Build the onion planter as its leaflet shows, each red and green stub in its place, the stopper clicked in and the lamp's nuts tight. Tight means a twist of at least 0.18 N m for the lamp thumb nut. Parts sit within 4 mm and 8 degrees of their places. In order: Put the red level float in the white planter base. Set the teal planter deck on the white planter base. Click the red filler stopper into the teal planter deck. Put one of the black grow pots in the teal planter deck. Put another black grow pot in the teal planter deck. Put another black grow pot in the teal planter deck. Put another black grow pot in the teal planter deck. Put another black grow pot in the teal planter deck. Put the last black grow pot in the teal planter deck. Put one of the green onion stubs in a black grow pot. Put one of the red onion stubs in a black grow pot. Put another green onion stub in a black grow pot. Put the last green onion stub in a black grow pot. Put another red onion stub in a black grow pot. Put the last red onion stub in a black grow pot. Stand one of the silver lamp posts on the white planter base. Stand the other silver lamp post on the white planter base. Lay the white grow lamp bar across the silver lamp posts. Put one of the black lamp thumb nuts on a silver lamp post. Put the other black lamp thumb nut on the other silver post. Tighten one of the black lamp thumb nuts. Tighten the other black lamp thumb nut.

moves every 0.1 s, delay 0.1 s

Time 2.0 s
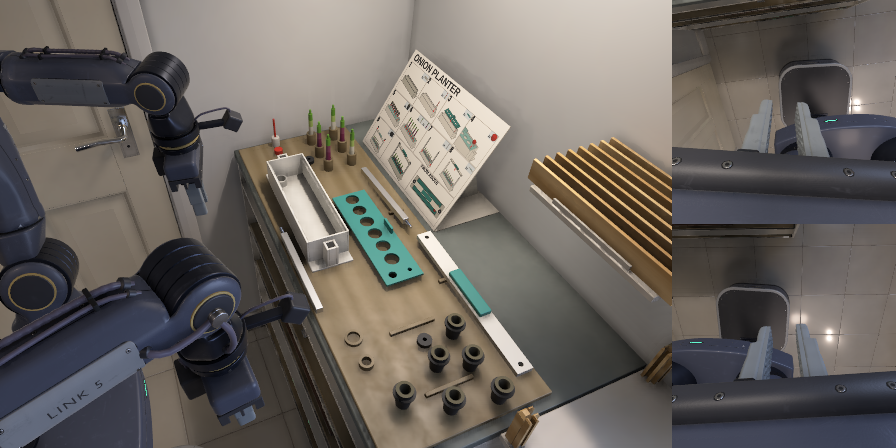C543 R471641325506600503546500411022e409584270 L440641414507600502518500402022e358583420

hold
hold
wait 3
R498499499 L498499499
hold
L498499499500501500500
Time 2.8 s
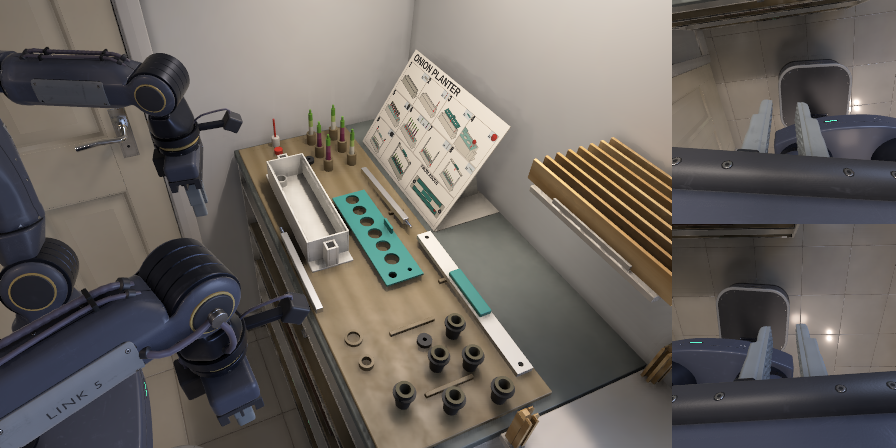C543 R470641325506600503546500411022e409584270 L440641414507600501518500402022e358583420

L499499500
hold
R499498500 L499499500
R499493500e500494500 L499494500e499494500
R499485500e500486500 L499485500e499485500
R499478499e500479500 L499477499e500479500
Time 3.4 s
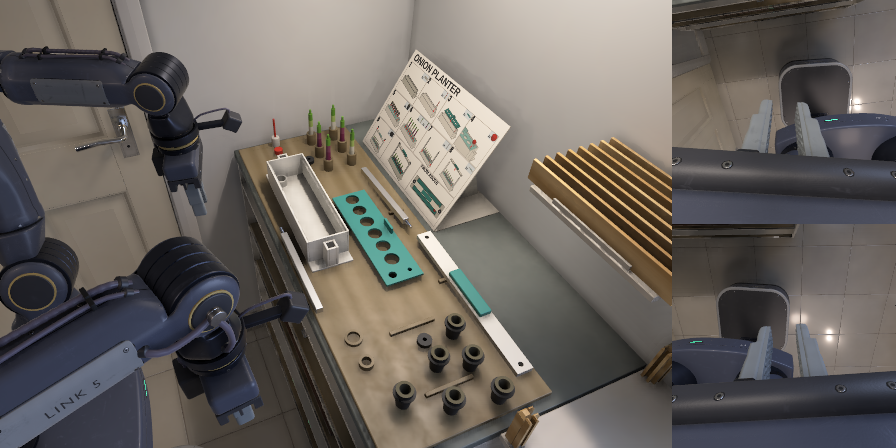C543 R470640325506600503546500411022e409583270 L440640414507600501517500402022e358583420

R499475499e500478500 L499474499e500478500
R499475499e500479500 L499475500e500479500
R499478500e500479500 L499478500e500479500
R499485500e500480500 L499486500e500480500
hold
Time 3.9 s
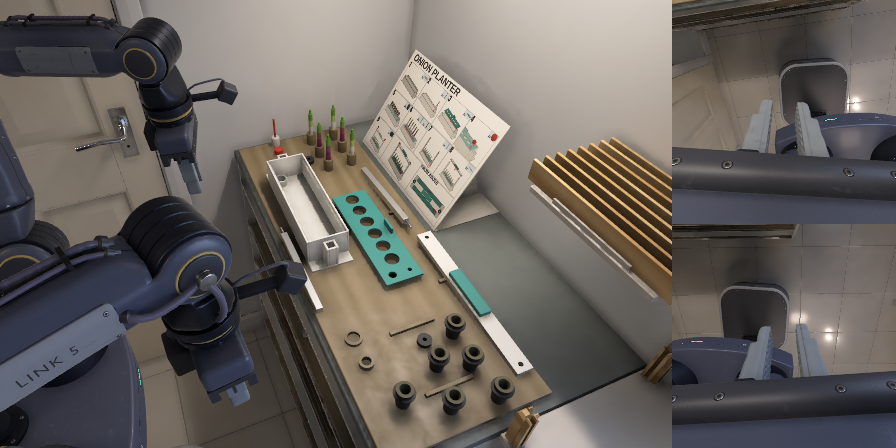C543 R470628325506600503546500411022e409572270 L440628414507600501517500402022e358572420

hold
hold
L499498499
hold
B501501500
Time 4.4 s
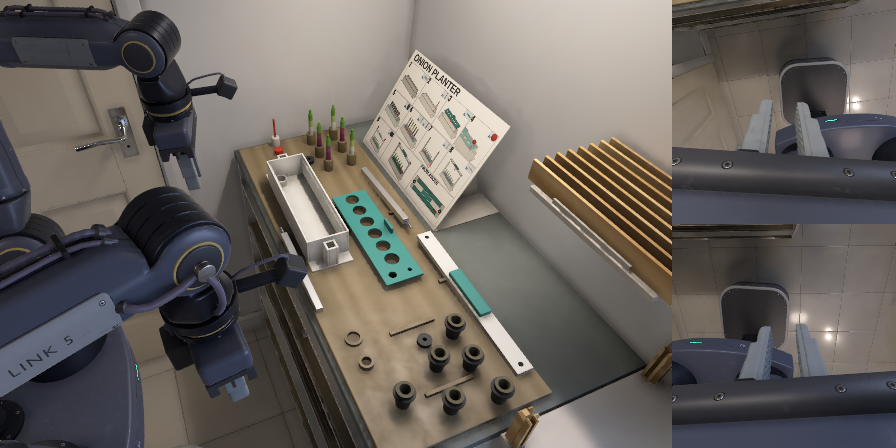C543 R470627325506600503546500411022e409569270 L440627414507600501517500402022e358569420

B505507501
B513516503
B521526505
B527534506
B532542507
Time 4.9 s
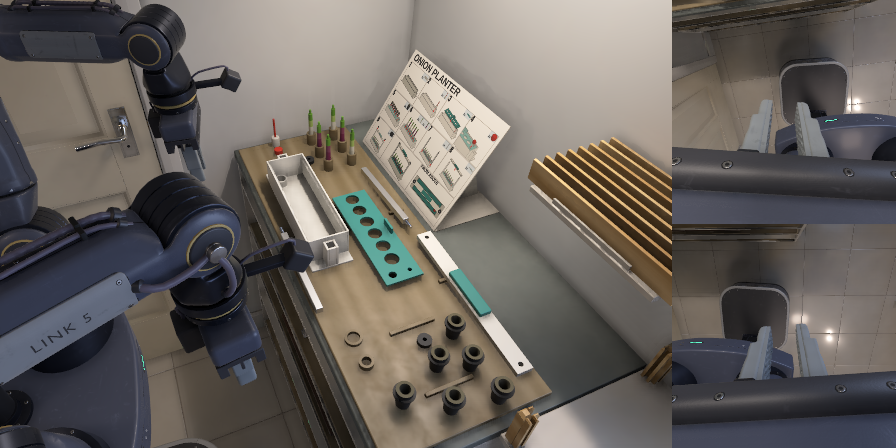C543 R473626332506600503546500411022e412569277 L442626421507600502518501402022e360569427

B537548508
B540552509
B542553509
B541553509
B541552509
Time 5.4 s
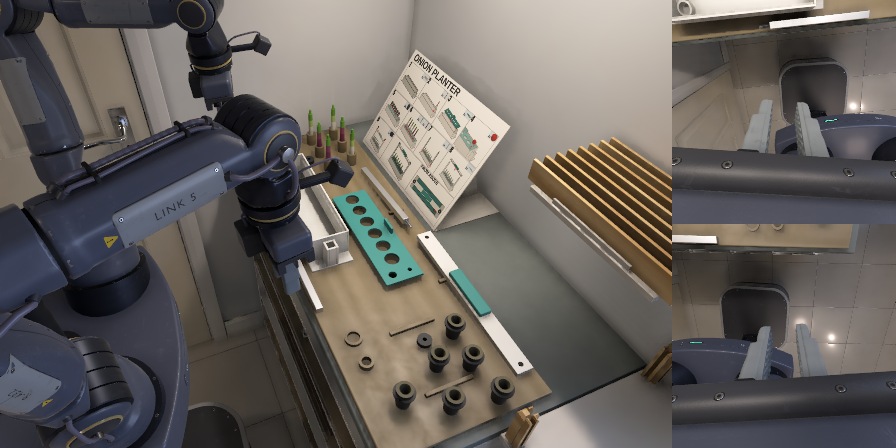C543 R483627365506600503549500413022e424569308 L450627454506600502521500402022e368569456

B536547508
B533542507
B528535506
B521526504
L499499497 B513517503
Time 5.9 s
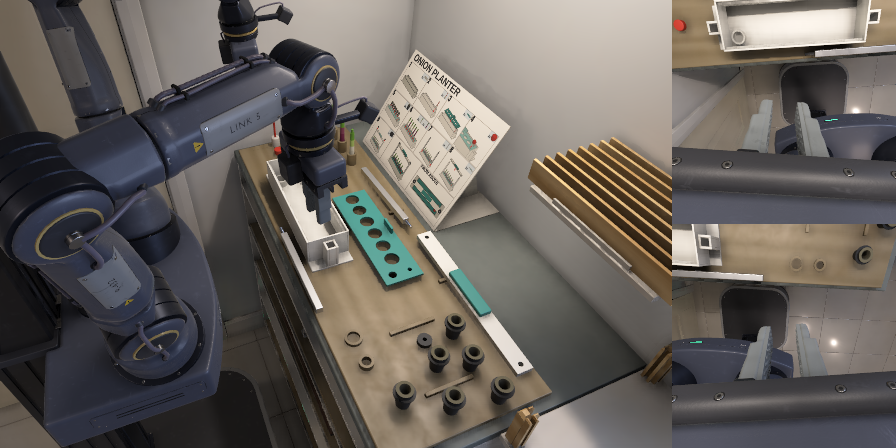C543 R492627397506600503551500414022e435569337 L456627485507600502524500403022e374569484

hold
hold
hold
hold
hold
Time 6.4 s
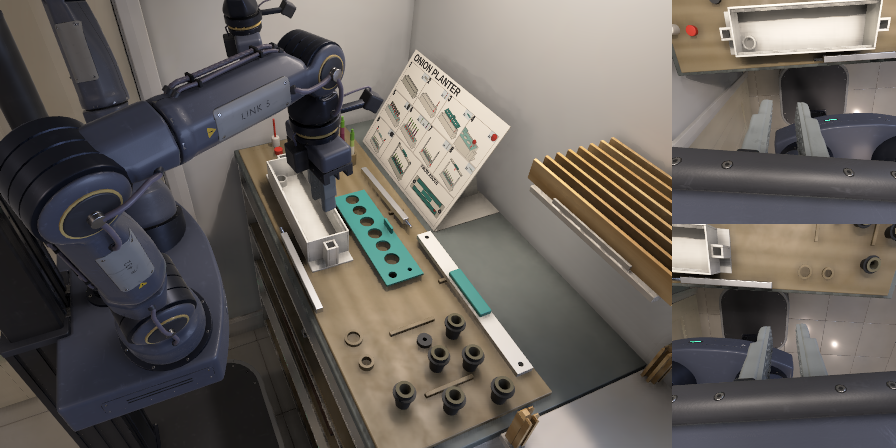C543 R493626401506600504552500414022e436569343 L457626489507600502524500403022e375569489

hold
hold
hold
L499493502500499500500
L499489506501497499500
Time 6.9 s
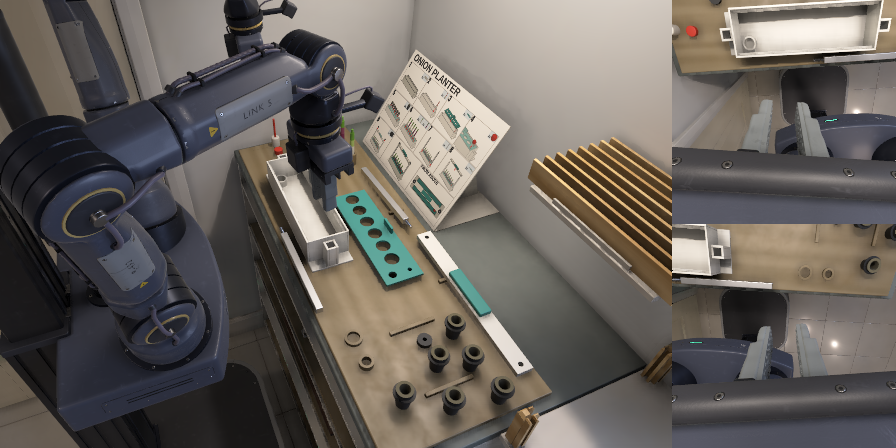C543 R494627402506600503552500414022e437569343 L457626490506600502524500403022e375569490

L498497514502493498500
L497509523503489498500
L497520531503485497500
L497525536504483496500
L497527538505482496500
